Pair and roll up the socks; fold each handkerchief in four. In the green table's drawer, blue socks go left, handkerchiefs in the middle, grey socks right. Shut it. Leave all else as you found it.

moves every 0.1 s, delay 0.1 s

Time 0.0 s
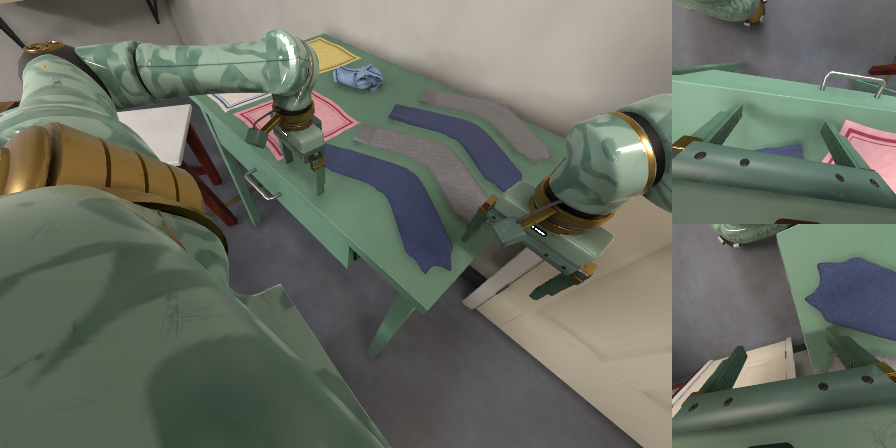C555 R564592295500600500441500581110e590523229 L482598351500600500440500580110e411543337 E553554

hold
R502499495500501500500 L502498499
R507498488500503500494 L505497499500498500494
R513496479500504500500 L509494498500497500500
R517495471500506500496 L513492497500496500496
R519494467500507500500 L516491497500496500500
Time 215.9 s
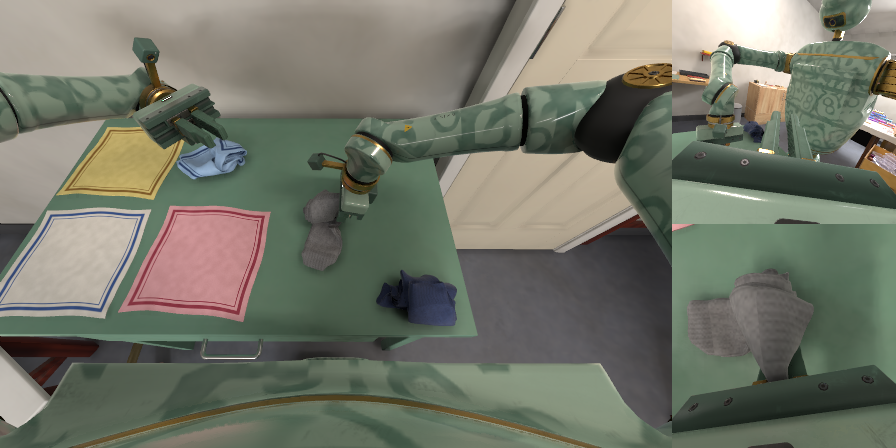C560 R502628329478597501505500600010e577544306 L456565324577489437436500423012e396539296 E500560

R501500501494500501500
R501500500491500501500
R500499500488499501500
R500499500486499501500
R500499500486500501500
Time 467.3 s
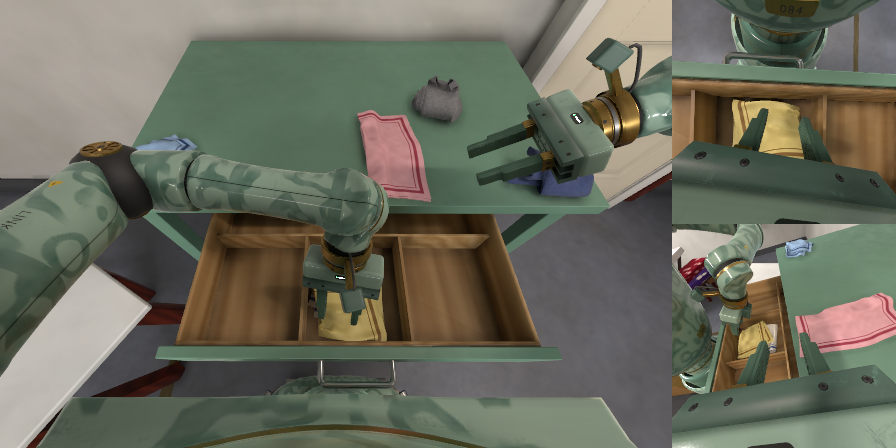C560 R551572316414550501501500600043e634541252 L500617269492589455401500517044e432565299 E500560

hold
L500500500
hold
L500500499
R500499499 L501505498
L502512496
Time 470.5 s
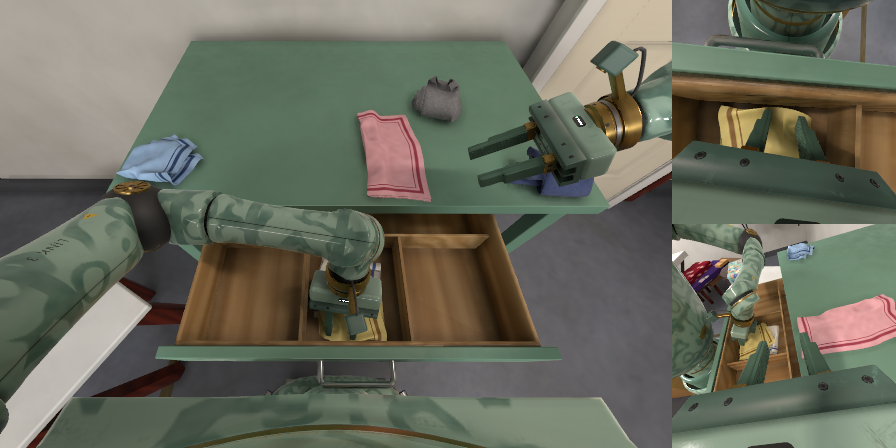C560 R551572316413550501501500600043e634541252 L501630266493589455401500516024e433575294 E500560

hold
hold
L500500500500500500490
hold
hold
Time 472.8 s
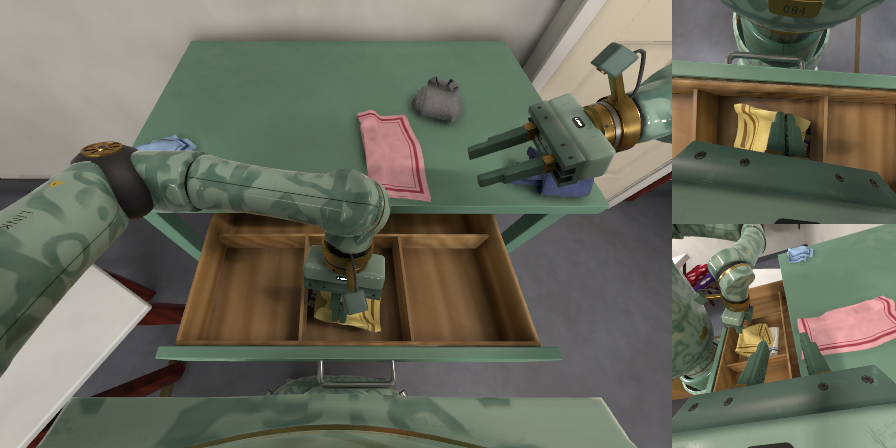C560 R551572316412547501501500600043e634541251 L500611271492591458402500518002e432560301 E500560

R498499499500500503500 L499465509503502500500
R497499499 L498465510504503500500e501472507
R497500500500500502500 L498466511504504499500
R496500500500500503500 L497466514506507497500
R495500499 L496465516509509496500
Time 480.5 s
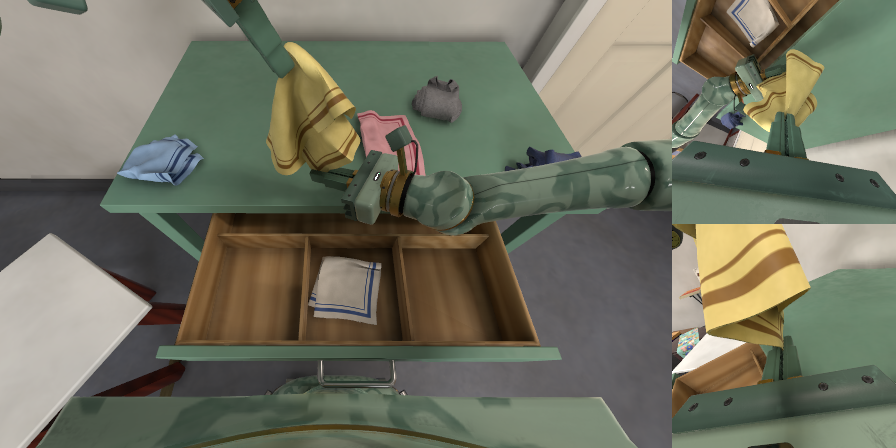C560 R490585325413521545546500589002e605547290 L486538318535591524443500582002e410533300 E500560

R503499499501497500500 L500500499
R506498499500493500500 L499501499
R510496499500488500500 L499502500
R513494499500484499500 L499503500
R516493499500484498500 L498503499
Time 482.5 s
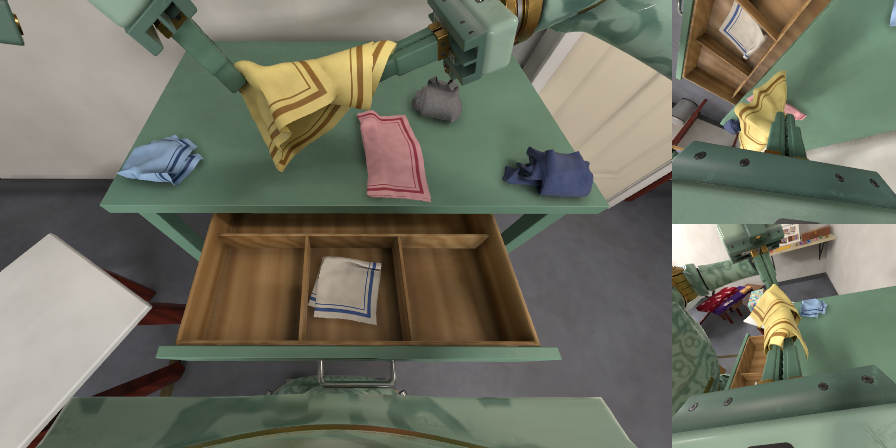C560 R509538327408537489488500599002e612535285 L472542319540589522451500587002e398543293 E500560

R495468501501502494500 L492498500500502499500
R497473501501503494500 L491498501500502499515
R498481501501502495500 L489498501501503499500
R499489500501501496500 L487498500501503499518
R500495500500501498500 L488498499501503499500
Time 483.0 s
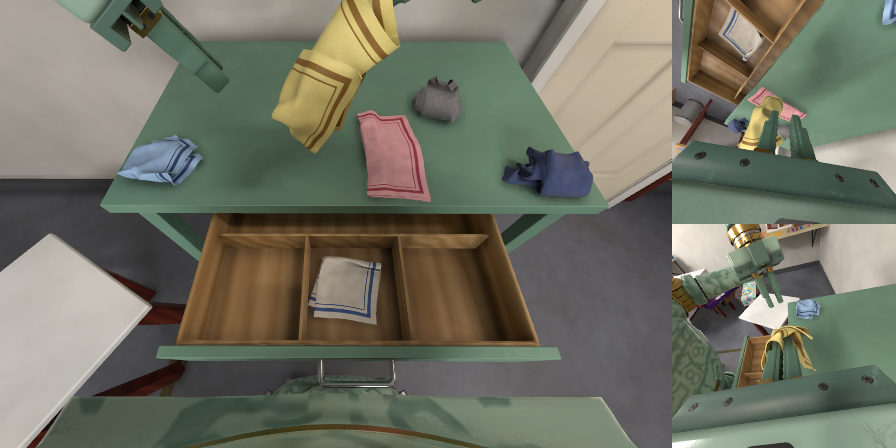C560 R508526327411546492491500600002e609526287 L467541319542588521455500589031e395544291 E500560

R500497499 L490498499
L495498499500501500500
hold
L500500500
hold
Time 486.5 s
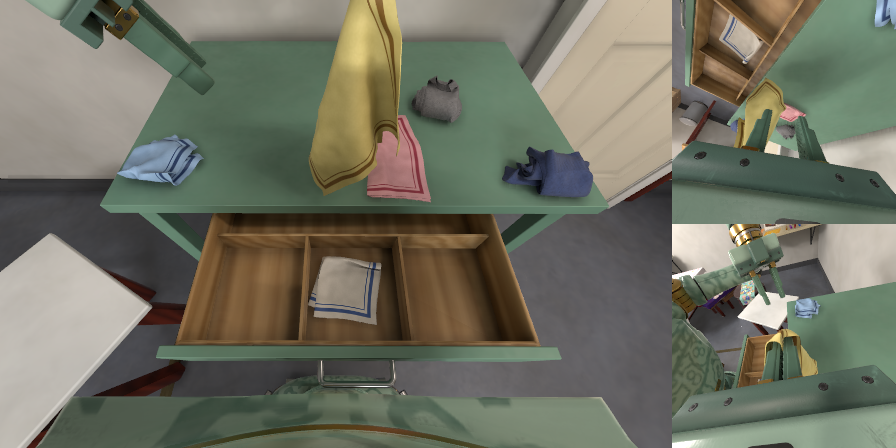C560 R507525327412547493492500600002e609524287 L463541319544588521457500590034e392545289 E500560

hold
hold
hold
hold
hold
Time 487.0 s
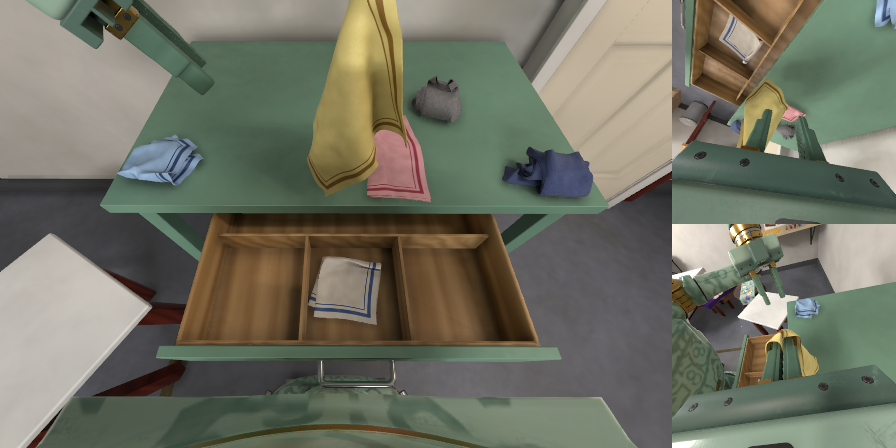C560 R507525327412547493492500600002e609524287 L463541319544588521457500590034e392545289 E500560

hold
hold
hold
hold
hold
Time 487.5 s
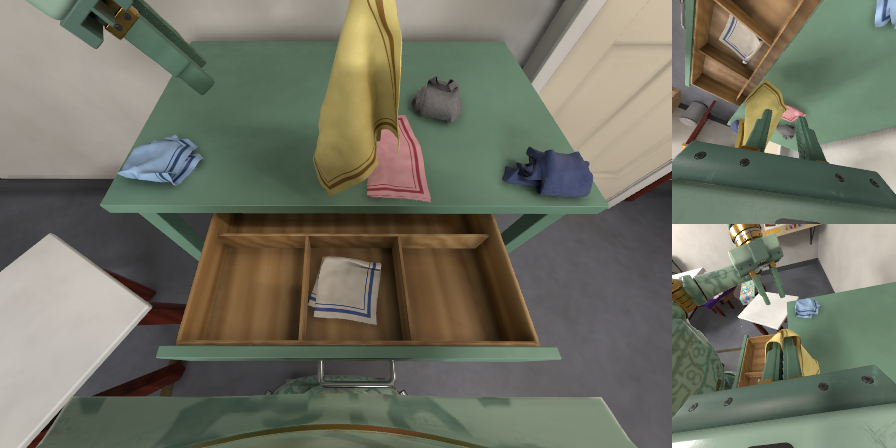C560 R507525327412547493492500600002e609524287 L463541319544588521457500590034e392545289 E500560

hold
hold
hold
hold
hold
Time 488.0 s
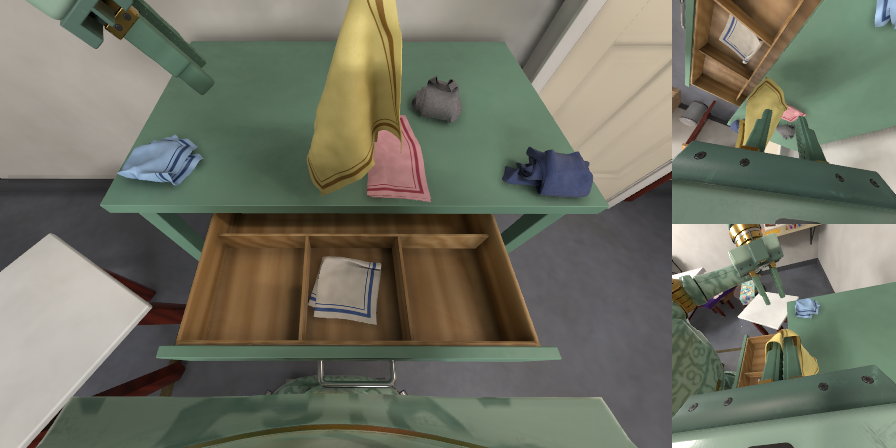C560 R507525327412547493492500600002e609524287 L463541319544588521457500590034e392545289 E500560

hold
hold
hold
hold
hold
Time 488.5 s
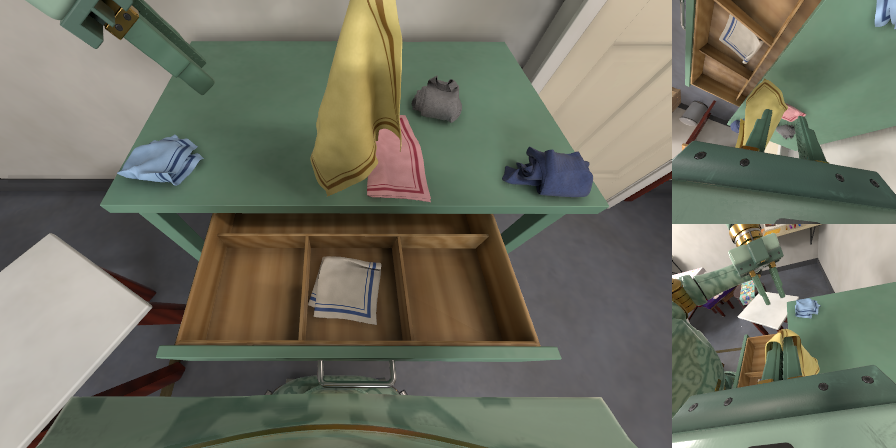C560 R507525327412547493492500600002e609524287 L463541319544588521457500590034e392545289 E500560

hold
hold
hold
hold
hold
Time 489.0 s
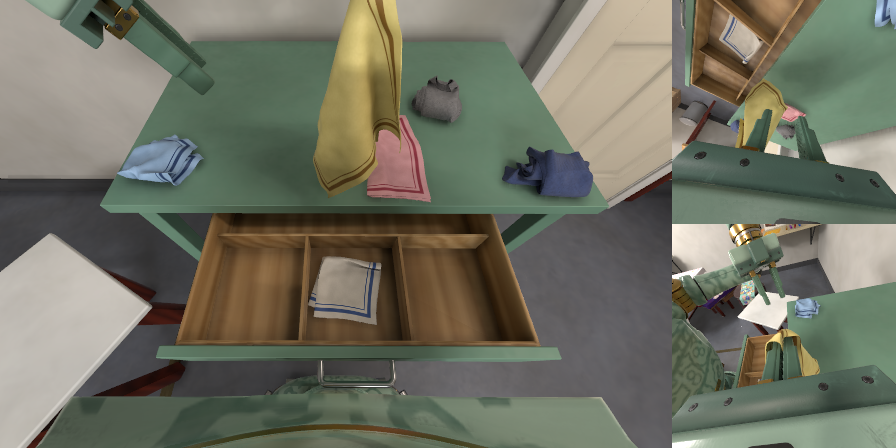C560 R507525327412547493492500600002e609524287 L463541319544588521457500590034e392545289 E500560

hold
hold
hold
hold
hold
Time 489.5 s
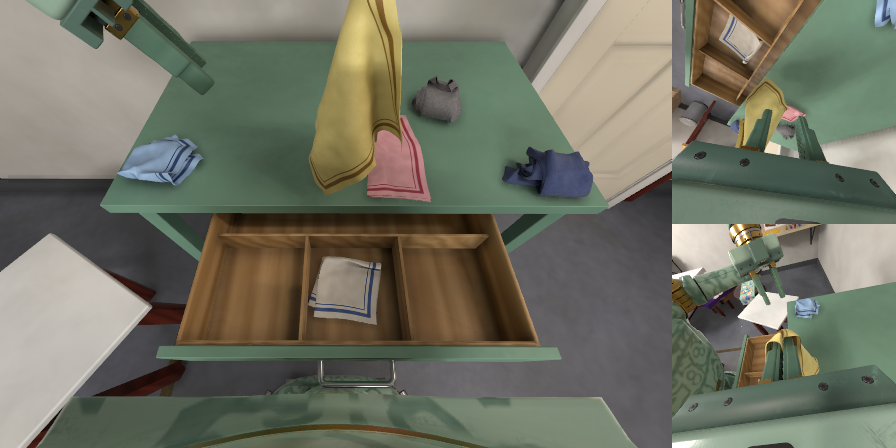C560 R507525327412547493492500600002e609524287 L463541319544588521457500590034e392545289 E500560

hold
hold
hold
hold
hold
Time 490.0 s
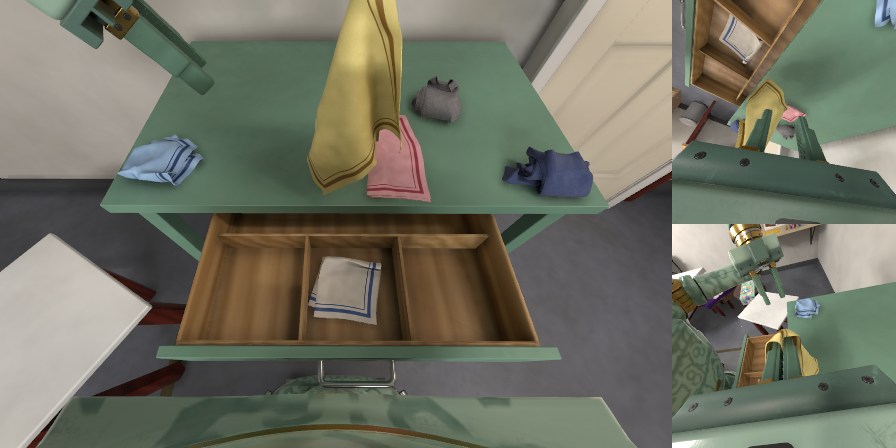C560 R507525327412547493492500600002e609524287 L463541319544588521457500590034e392545289 E500560

hold
hold
hold
hold
hold
hold
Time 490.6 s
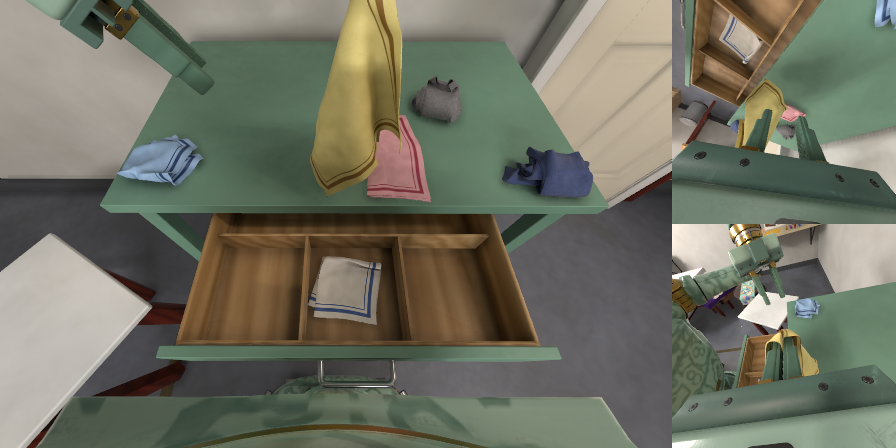C560 R507525327412547493492500600002e609524287 L463541319544588521457500590034e392545289 E500560

hold
hold
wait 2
R499500500499503499500
R498501501499506497500
R497501502498509496500
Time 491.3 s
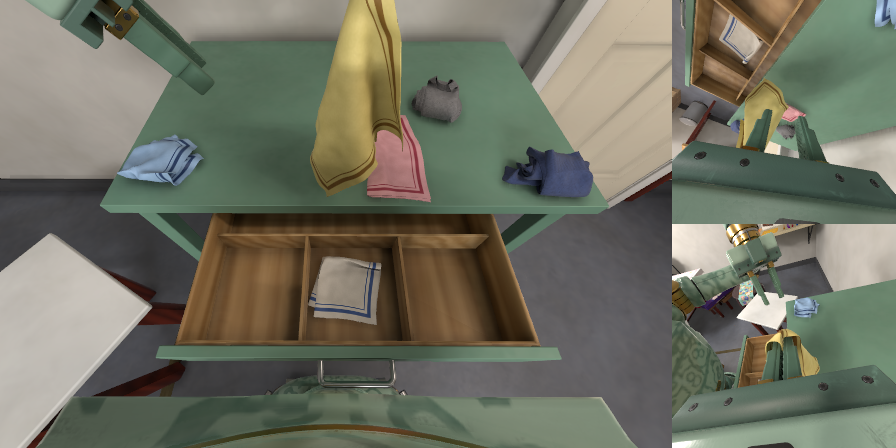C560 R507526328413549496496501600002e609523287 L463541319544588521457500590034e392545289 E500560

R496502502497511495500
R496503503497513494500
R496503503497513494500
R496503502497513494500
R496503502497514494500
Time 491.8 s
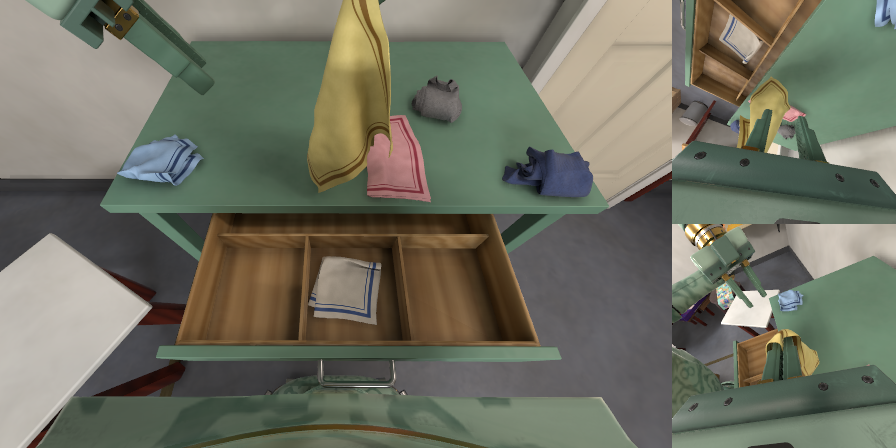C560 R505528330419558512519507598002e608517286 L463541319544588521457500590034e392545289 E500560

R496502502497514494500
R497503502497513494500e494479498
R497503503497513494500
R497503502496513493500
R497503502496513493500
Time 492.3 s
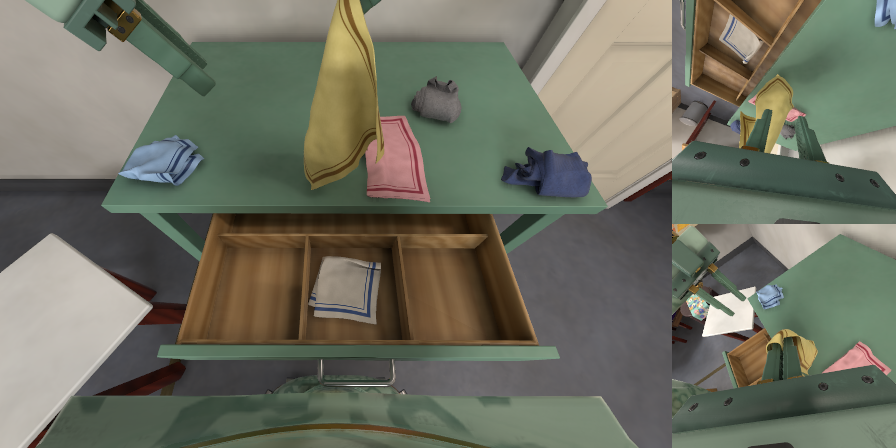C560 R503530332431568526544510590002e604507285 L463541320544588521457500590034e392545289 E500560

R497503503497514494500
R497503502497514494500
R497503501497513494500
R497502501497513494500
R498503502497513493500
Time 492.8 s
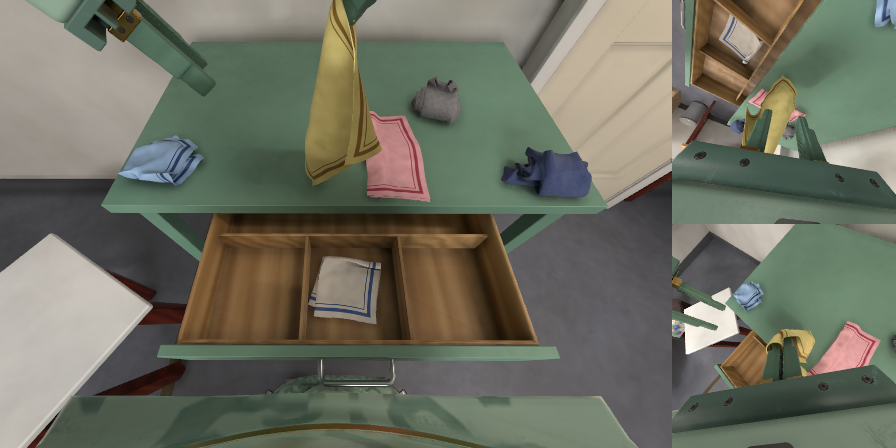C560 R501532333445576536563509577002e599500285 L463541320543588521457500590034e392545289 E500560

R498502501497513493500
R498502501497513494500
R497503501496513494500e478482497
R497503501496513494500
R498502501497514493500
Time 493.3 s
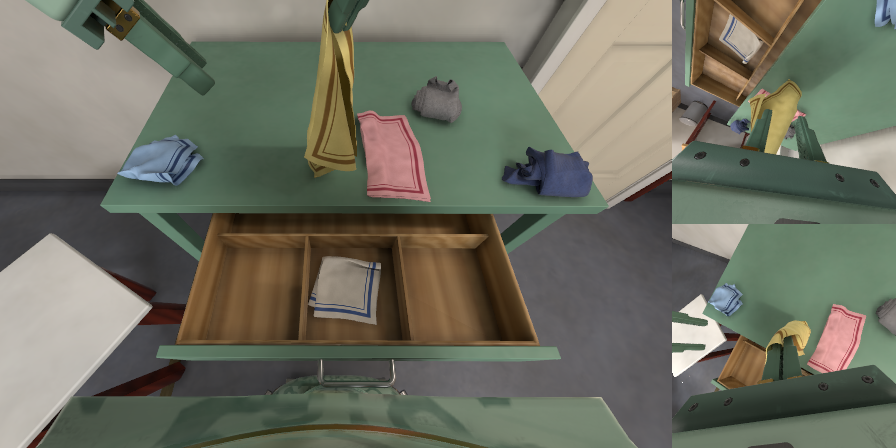C560 R500533333466584542582505557002e586488284 L464540319543588521457500590034e392544289 E500560

R498501501497513494500
R498501500498510495500
R499502500498508496500
hold
hold
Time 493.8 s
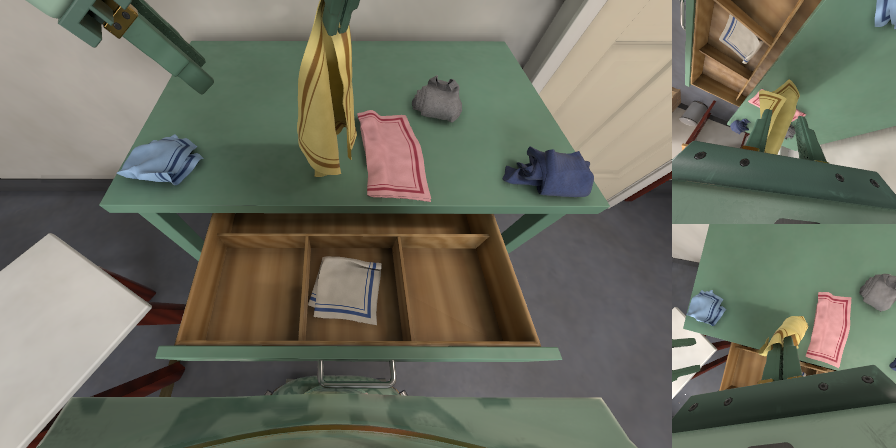C560 R499534334480588542591500542002e577484284 L463540319544588521457500590034e392544289 E500560

hold
hold
hold
hold
hold
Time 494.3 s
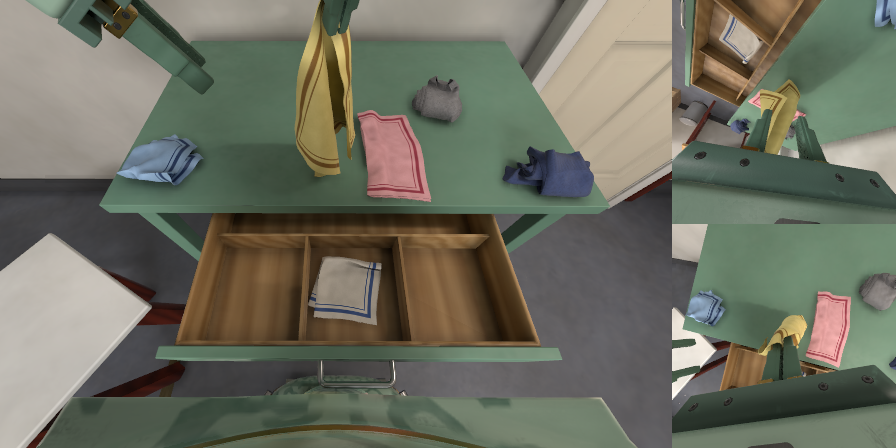C560 R499534334480588542591500542002e577484284 L463540319544588521457500590034e392544289 E500560

hold
hold
hold
hold
hold
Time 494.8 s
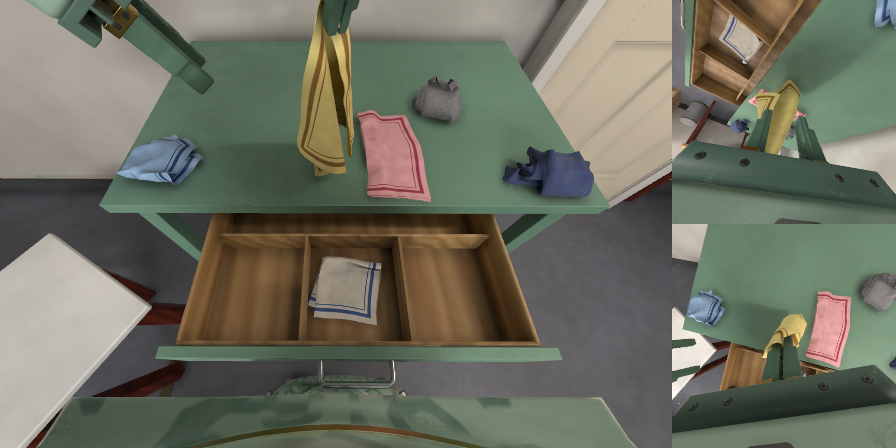C560 R499534334480588542591500542002e577484284 L463540319544588521457500590034e392544289 E500560

hold
hold
hold
hold
hold
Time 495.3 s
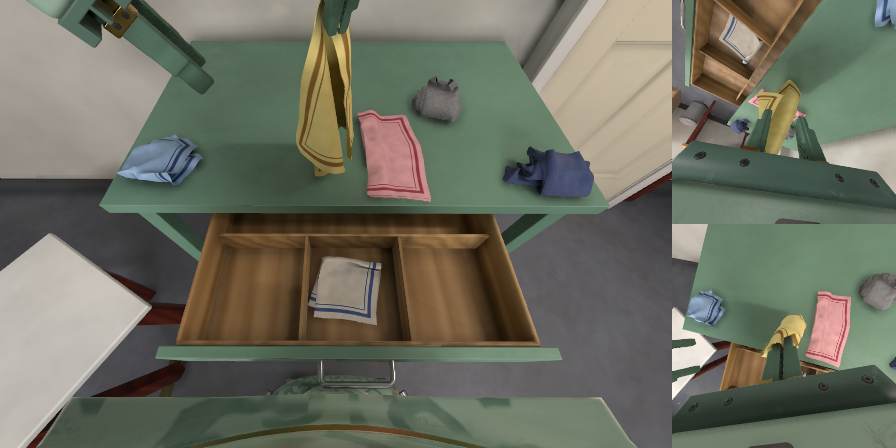C560 R499534334480588542591500542002e577484284 L463540319544588521457500590034e392544289 E500560

hold
hold
hold
hold
hold
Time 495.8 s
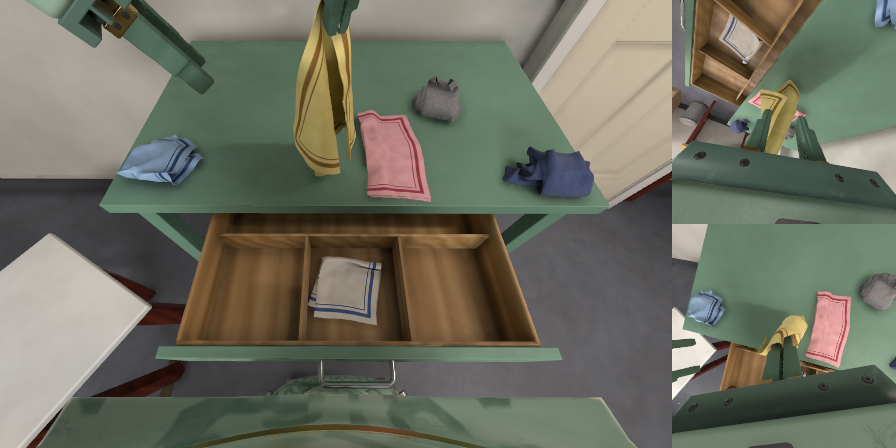C560 R499534334480588542591500542002e577484284 L463540319544588521457500590034e392544289 E500560

hold
hold
hold
hold
hold
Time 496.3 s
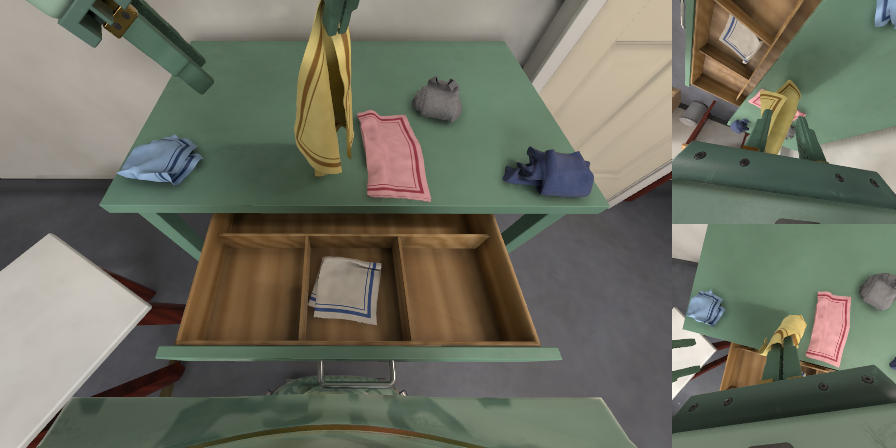C560 R499534334480588542591500542002e577484284 L463540319544588521457500590034e392544289 E500560

hold
hold
hold
hold
hold
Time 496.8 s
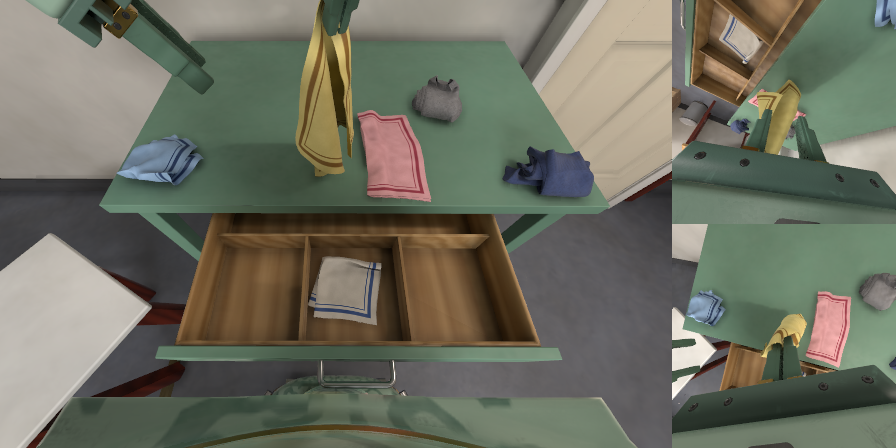C560 R499534334480588542591500542002e577484284 L463540319544588521457500590034e392544289 E500560

hold
hold
hold
hold
L500500499
L501502499499502499500
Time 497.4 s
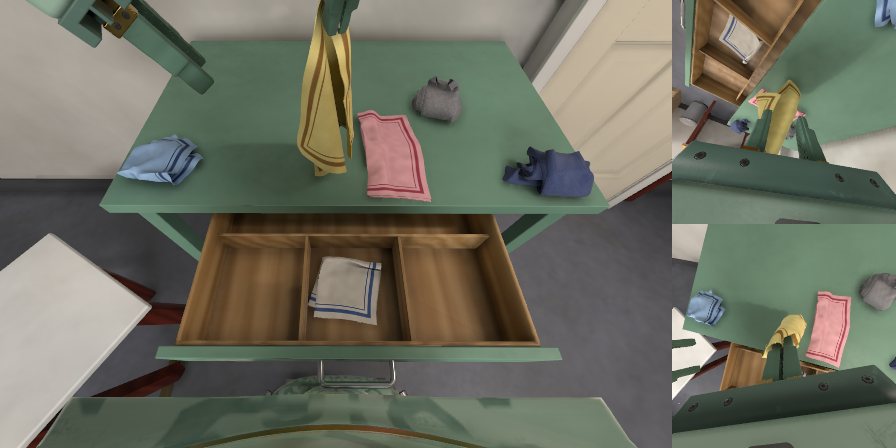C560 R499534334480588542591500542002e577484284 L463540319544588521457500590034e392545289 E500560

L503505499498506498500e499505499
L506509499496511496500e499507498
L508513498494515494500e500512497
L510516498494518491500e501516497
L511518499494520488500e501519496
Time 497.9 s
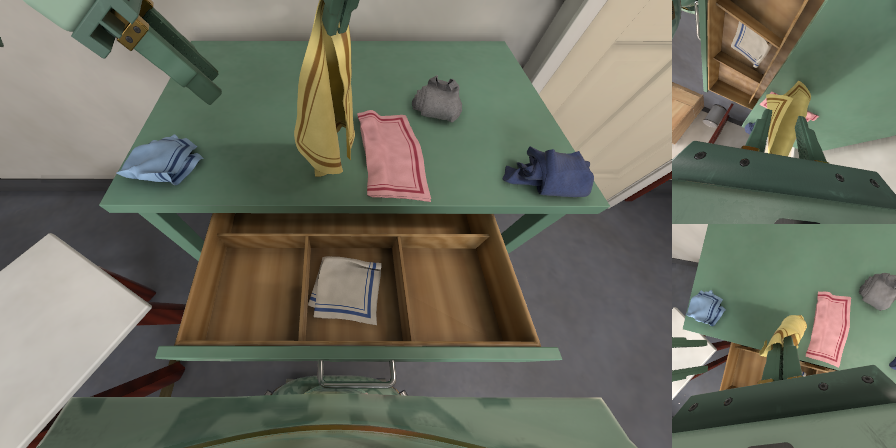C560 R499534334480588543591500542002e577484284 L466546319552585505475510596034e392550288 E500560

L511519502495521485500e501520495
L512519504497520481500e501522494
L511518506499517479500e501523493
L509519508501514477500e501522491
L507518511503510478500e500520491
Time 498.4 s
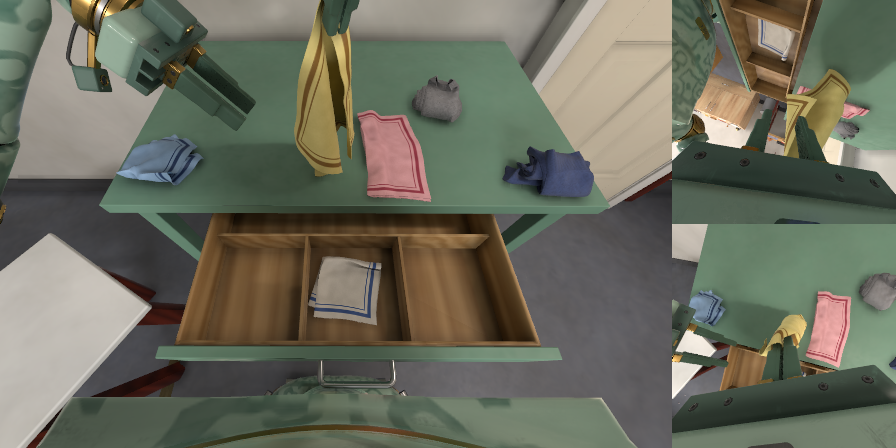C560 R499534334480588542591500542002e577484284 L472556321574564478515517597034e393561285 E500560

L505517512504506480500e500519491
L504517512505503482500e501517492
L502514511505501485500e500513492
L501512509504500489500e500510494
L500509506503499493500e500507496
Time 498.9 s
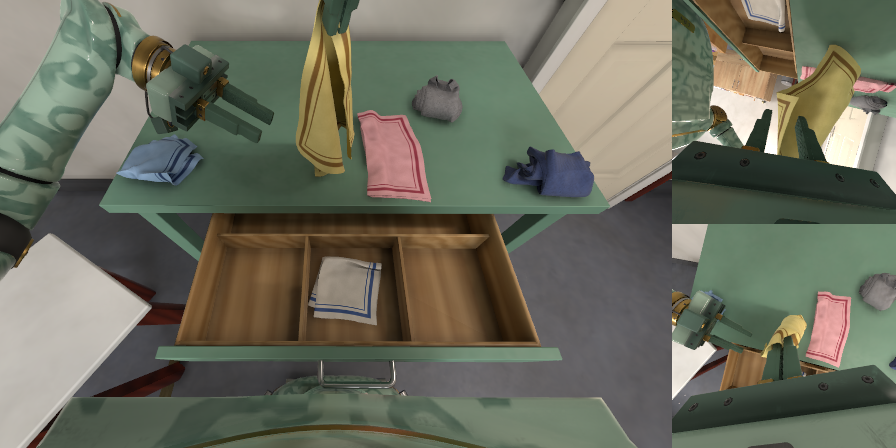C560 R499534334480588543591500542002e577484284 L474565328589538474527503596034e393569281 E500560

hold
L500500500
L500499499500500500500
hold
hold
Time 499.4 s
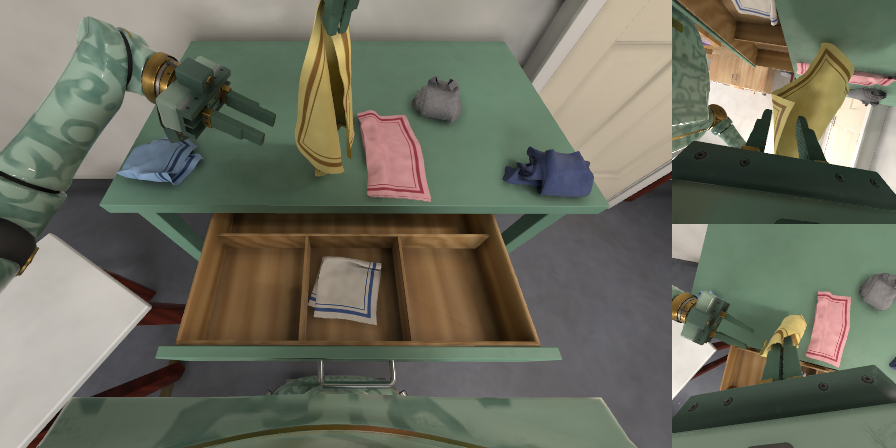C560 R499534334480588543591500542002e577484284 L474566329591534475527500596034e393570280 E500560

R500499499
hold
hold
hold
hold
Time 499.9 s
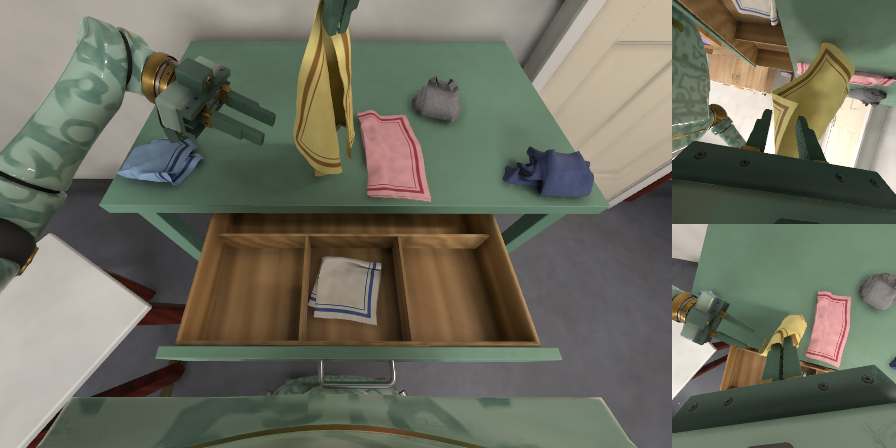C560 R499534334480588542591500542002e577484284 L474566329591534475527500596034e393570280 E500560

hold
hold
hold
hold
hold
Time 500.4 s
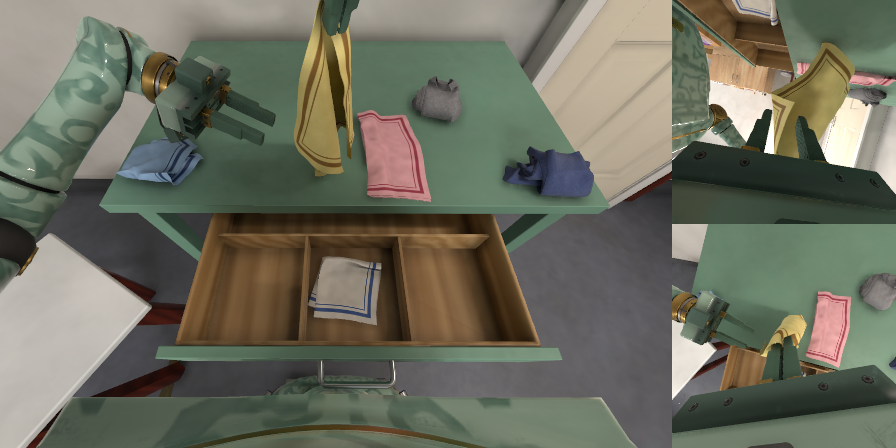C560 R499534334480588542591500542002e577484284 L474566329591534475527500596034e393570280 E500560

hold
hold
hold
hold
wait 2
R500499500500498500500
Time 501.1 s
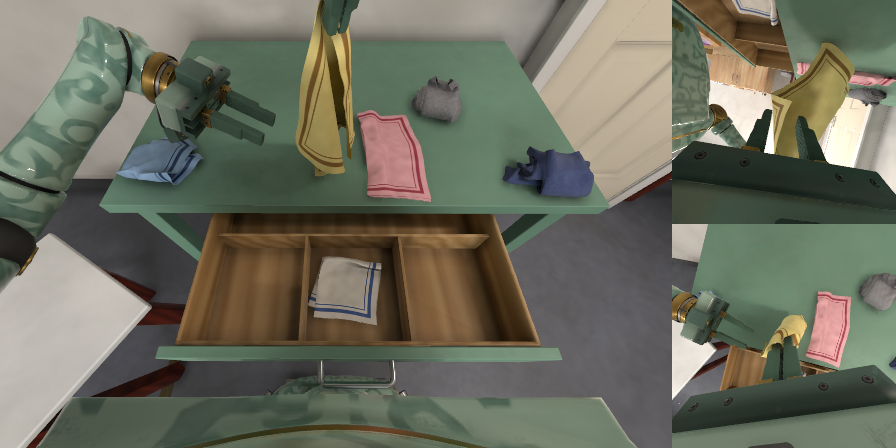C560 R499534334480588542591500542002e577484284 L474566329591534475527500596034e393570280 E500560

R499499501500494500500
R498500502500490500500
R498500502500487500500
R498499502500485500500
R498499502500485500500
